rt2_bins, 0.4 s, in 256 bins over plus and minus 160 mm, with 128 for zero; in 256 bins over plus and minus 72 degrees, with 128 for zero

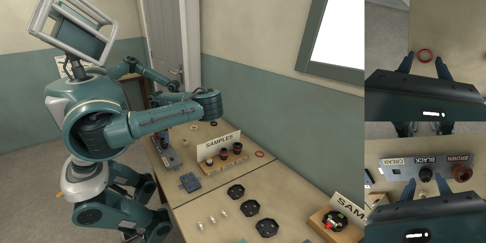R 279 -2 84, -1 0 -100, -17 98 0, 51. L 463 265 19, 0 0 -100, -4 -100 0, 54. Base. Camera 103 -684 598, 33 79 -53, 90 -43 -8

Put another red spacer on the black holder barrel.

0 165 103 178 127 134 150 168 128 128 125 128 128 128 182 128 128 128
